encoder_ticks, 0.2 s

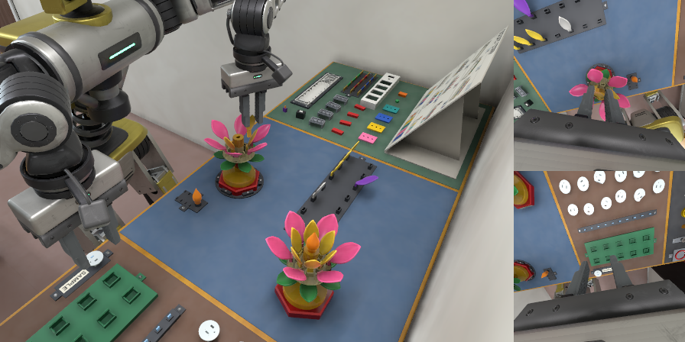R joints 107 84 -85 129 -75 106 59, 299 -330 237, 0 0 -100, -21 -98 0, 38. L joints 111 30 -97 115 -72 85 -138, 353 69 213, 0 0 -100, -66 -75 -1, 20. Torso joints 394. Base. Camera 607 -522 633, -28 69 -66, 92 39 1
3264,3008,1082,3511,1200,3253,2716,38,3312,2385,939,3357,1225,3020,480,20,394,0,0,2048

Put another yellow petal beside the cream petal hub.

3264,3007,1083,3511,1201,3254,2716,38,3275,2378,919,3403,1179,2979,499,18,394,0,0,2048
